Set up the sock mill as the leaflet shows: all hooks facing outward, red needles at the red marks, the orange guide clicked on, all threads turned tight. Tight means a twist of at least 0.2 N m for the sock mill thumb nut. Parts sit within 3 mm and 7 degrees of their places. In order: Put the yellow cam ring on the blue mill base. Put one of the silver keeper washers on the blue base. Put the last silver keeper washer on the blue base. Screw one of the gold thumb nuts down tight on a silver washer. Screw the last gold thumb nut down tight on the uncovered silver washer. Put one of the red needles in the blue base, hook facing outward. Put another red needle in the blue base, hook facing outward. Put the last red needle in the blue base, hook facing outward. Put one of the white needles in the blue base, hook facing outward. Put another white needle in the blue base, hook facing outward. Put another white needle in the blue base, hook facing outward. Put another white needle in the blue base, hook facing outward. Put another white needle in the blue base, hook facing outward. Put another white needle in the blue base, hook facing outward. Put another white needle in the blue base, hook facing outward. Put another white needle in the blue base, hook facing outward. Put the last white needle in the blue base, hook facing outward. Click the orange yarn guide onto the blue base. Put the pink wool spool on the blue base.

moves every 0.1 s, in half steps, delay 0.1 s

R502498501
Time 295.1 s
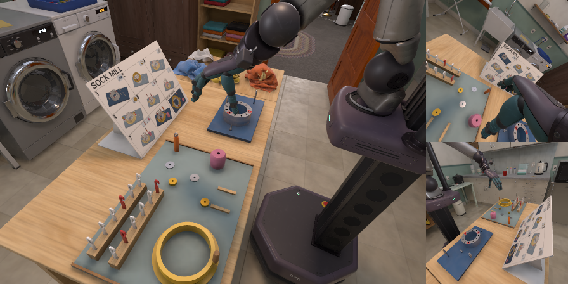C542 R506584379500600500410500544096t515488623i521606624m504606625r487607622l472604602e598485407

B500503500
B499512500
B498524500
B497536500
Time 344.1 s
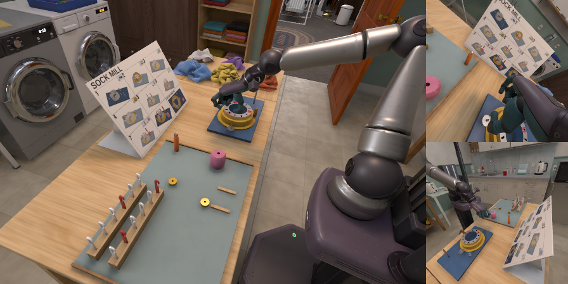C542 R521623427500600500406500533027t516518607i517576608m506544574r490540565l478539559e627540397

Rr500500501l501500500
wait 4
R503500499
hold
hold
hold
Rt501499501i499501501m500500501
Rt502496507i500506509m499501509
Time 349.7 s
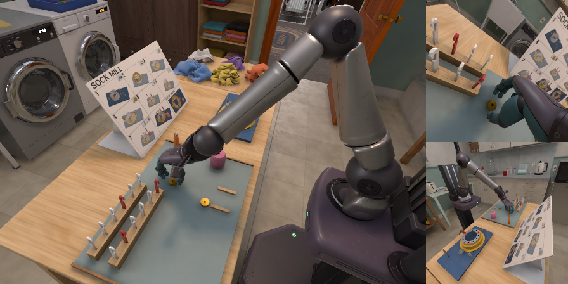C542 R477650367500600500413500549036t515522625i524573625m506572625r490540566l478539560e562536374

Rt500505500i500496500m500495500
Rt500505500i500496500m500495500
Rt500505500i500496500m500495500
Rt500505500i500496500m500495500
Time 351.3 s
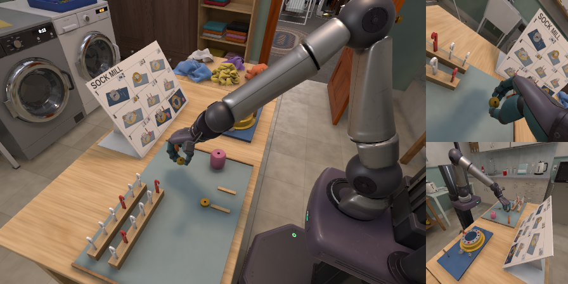C542 R487636384500600500412500548021t515530625i523566625m507565625r490540560l479539555e583527376

R583466641500492500500r500501497l500501498e608506559
R584470642500492500500t501510497i499495499l500501498e610520570
R585474645500492500500m500494498e613536580
R585476645500492500500e616550582
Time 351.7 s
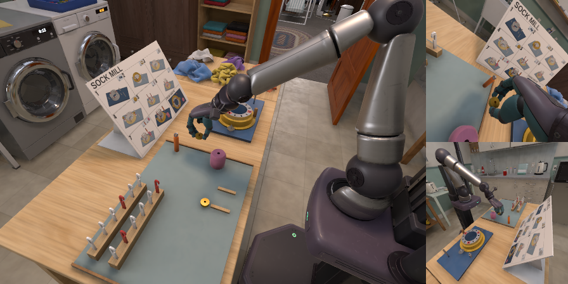C542 R501630408500600500410500544020t515530625i524566625m506564625r490541557l478540552e602530387

R585480645500492500500t500511497r500501499l500501499e613562582
R585484645502494501500e610572577
R585488645502494501500
R586494644500492500500r499502499
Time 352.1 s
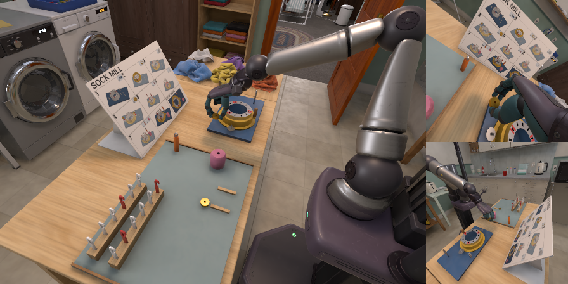C542 R516627433500600500408500540020t515530624i524566625m506564625r490542556l478541551e622541400

R586500644500492500500
R586506644500492500500e565592554
R584514642501494498500e551592549
R581524637501494498500m500493497
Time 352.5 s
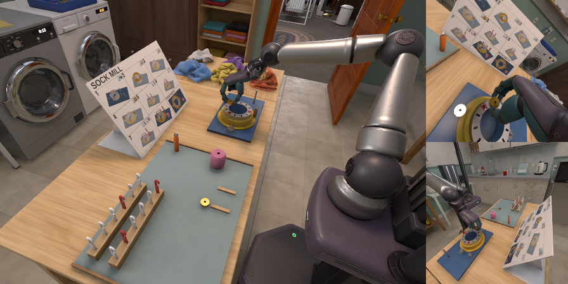C542 R531627458500600499407500536020t515530624i524566625m506564625r490543556l478542551e634557410

R572540622
R560554599
R539560563502498501500
R520554531
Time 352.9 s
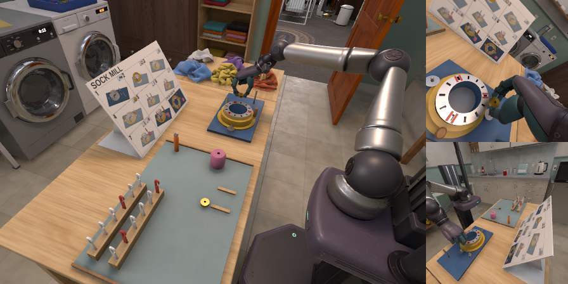C542 R543634478500600499406500534020t515530624i524566625m506564625r490543556l478542551e637570416

R506536509
hold
hold
hold
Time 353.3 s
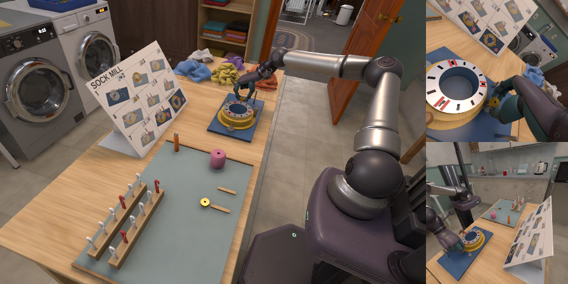C542 R544640481500600500406500533020t515530624i524566625m506564625r490543556l478542551e637573417

hold
hold
hold
R501496496
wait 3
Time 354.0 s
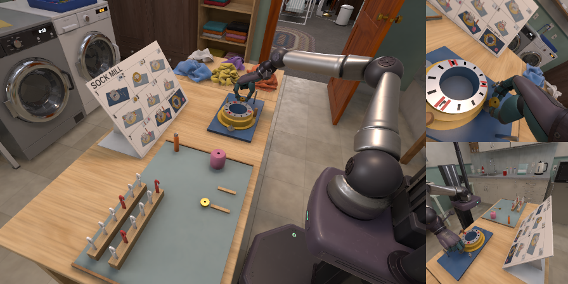C542 R544640481500600500406500533020t515530624i524566625m506564625r490543556l478542551e637573417

hold
R499498497
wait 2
R503500499
R506502499499500504500
R507504500
R506504499
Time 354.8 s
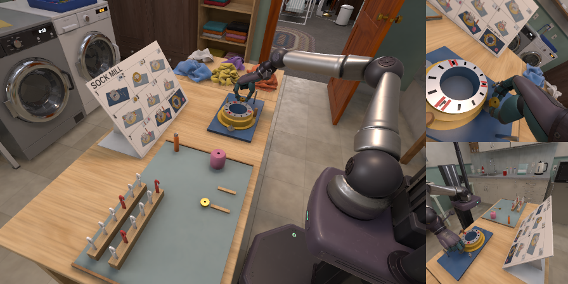C542 R545641481499600500406499533020t515530624i524566625m506564625r490543556l478542551e638574417

R501504498e506512502
R501506498
R501508498
R501510498
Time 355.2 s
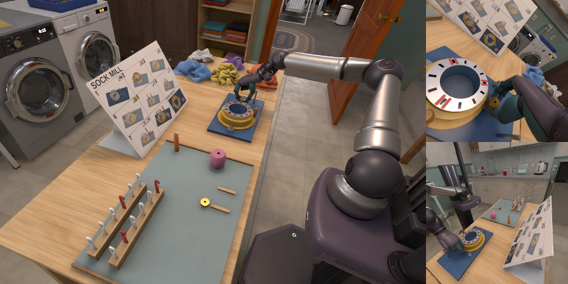C542 R545642481498600500406498533020t515530624i524566625m506564625r490543556l478542551e639576418

R501510498
R499512497
R499512497
R501510496t499511497
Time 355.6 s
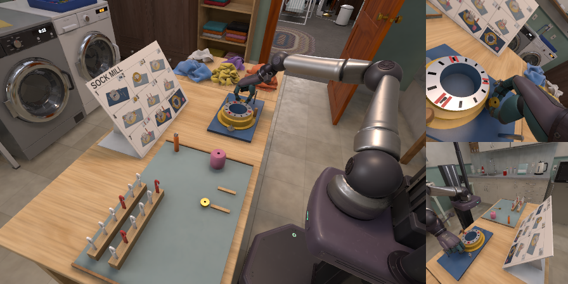C542 R545644481498600500406498533020t515530624i524566625m506564625r490543556l478542551e639577418

R502506497
R501502498
hold
hold
R498502499501500498500t500506498i500497499m500496498
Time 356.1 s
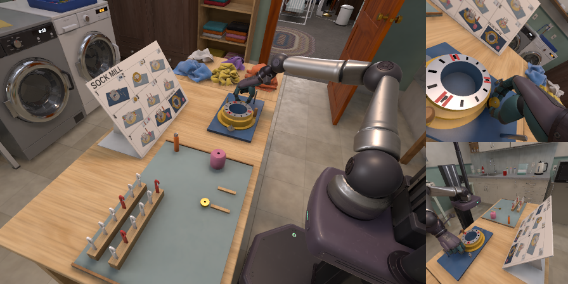C542 R545645481498600500406498533020t515530624i524565625m506564625r490543556l478542551e639577418

R497506498501500496500t500501500i500499500m500499500
Rt500498500i500502500m500502500
R499504497t500497500i500505500m500505500
R508502496t500494500i500507500m500507500r500499502l500499501
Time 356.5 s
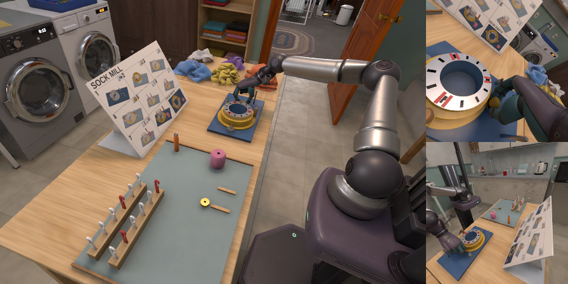C542 R545646481500600500406500533024t515527625i524567625m506565625r490543556l478542551e638576418

R515498496i500504500r500498504l500499504
R519498504t500497500r501497505l500499503
R518498512i500499500r500499506l501499505
R521498519
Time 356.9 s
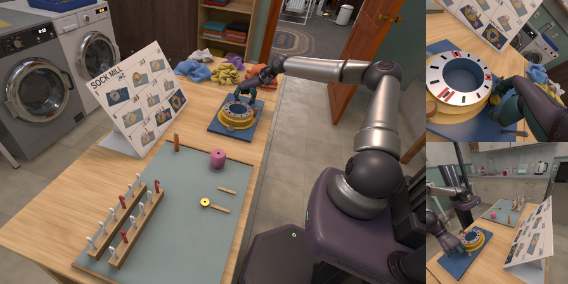C542 R547646481500600500406500533035t515523625i524574625m506571625r490540561l478540555e639577418

R524498519r500500504l500500503
R528498512i499494500l500500502
R529498503i499492499r500500502
R532498495i499490499
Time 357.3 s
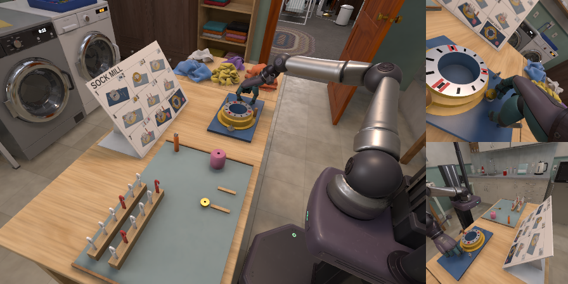C542 R551646484499600500406499533037t515523625i524578626m506571625r490540565l478540558e641578418

R528498495i499487498r500500501l501500501
R499500512i499485498
R458498529i500488498e452520528
R421498524l500499501e431516533
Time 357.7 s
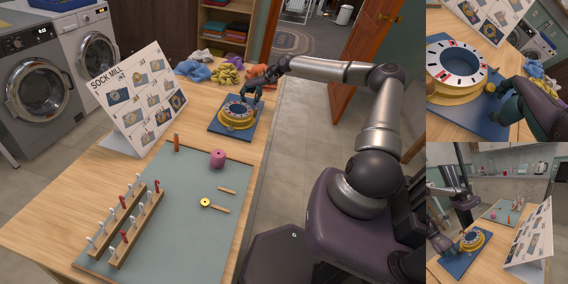C542 R553646485499600500406500534031t515523625i523566625m506571625r490540566l479540559e642578417

R410498504i501503501e431504526
R441498484i501507501e462492510
R480498479e494490498
R510498478e515490493
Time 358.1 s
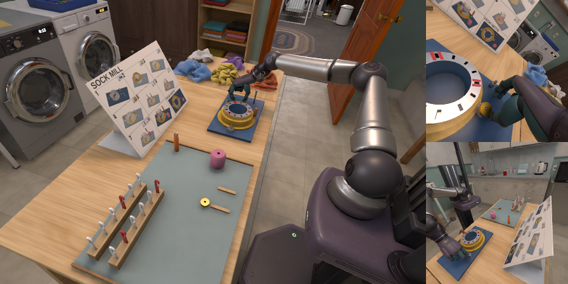C542 R540646486500600500406500533033t512522624i524569625m506571625r490540566l478539560e632579422

R515498474t503501500e521492490
R510498471t505499500e520488489
R503498471t507499500e514488490
R495498468t508501500e507486493
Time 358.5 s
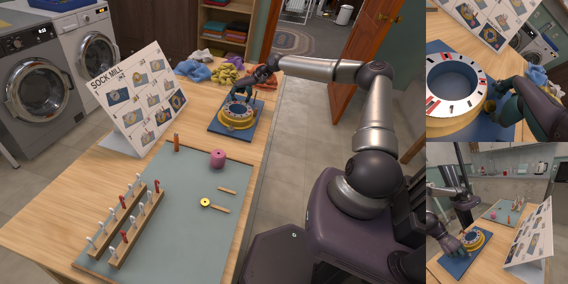C542 R543646483500600500406500533036t510520624i524570625m506571625r490540566l478539560e635577420

R494498469t509503500e506488495
R512498482t507506500e517496492
R534498499t505507499
R543498515t500504499
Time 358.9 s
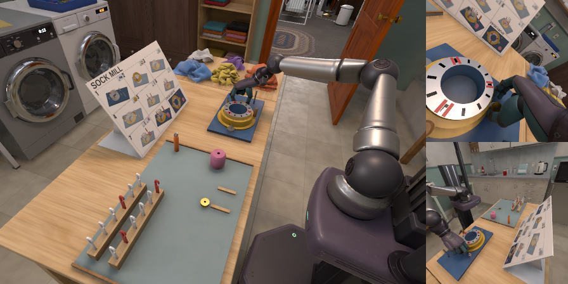C542 R544646480500600500406500533032t519523624i524570625m506571625r490540566l478539560e637576418

R534498521t497500500
R523498520t496498500
R524500519
R528498512t498499500
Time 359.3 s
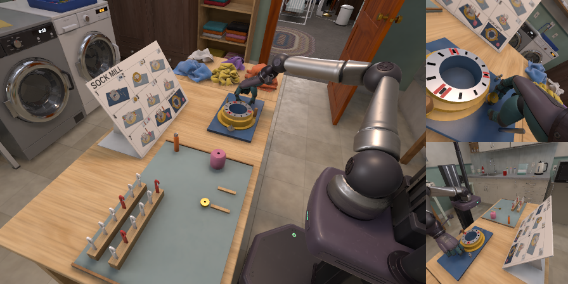C542 R548646483499600500406500533035t516523624i525576626m506571625r490540566l478539560e639578418

R531498504i498493499
R534498497i498491499
R528500495i499489499
R497500512i500488498
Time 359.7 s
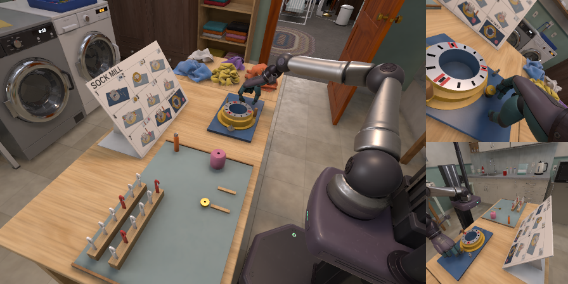C542 R554646484499600500406499534034t515523624i522573626m506571625r490540566l478539560e643578417

R458498529i501491498
R423498525i501496499e431516533
R411498502i501503501e434506525
R439498483i500505501
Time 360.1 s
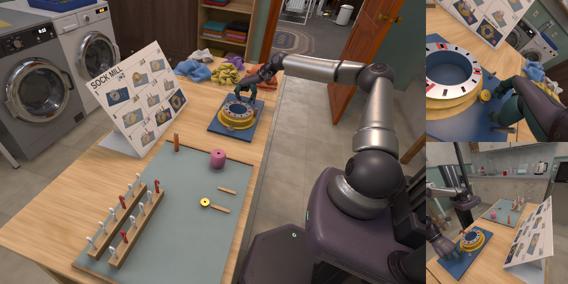C542 R544647488500600499406500533030t515523624i524565624m506571625r490540566l478539560e633580421

R481498478i500505501
R510498478
R516498477
R509498472t505500500i500501500
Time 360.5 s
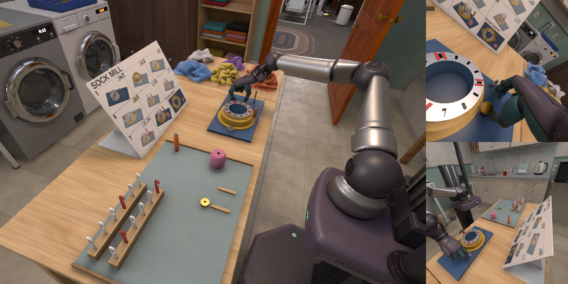C542 R542646485500600500406500533032t511523624i524570625m506571625r490540566l478539560e634578421

R501498470t506500501
R495498468t508501501
R493498468t509503501
R512498482t508506500
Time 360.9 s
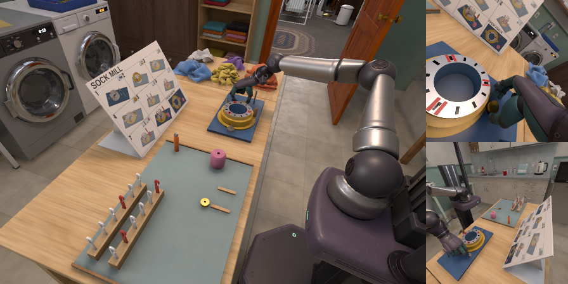C542 R542646480500600500406500533038t515518625i524571625m506571625r490540566l478539560e635576419

R534498499t505507499
R543498515t501505499
R534500521t497500499
R524500521t496499500
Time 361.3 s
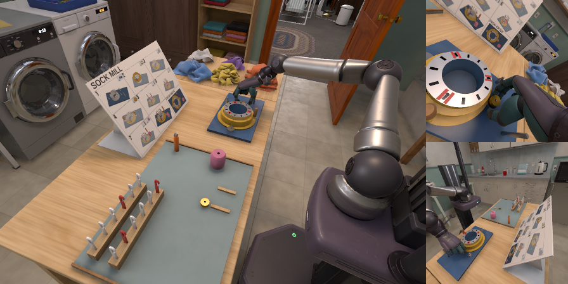C542 R547646481500600500406500533032t519525624i524573625m506571625r490540566l478539560e639576418

R524500519t496498500
R528498509i499495499e514510497
R530498501e518506495
R532498495i499491499e524502490
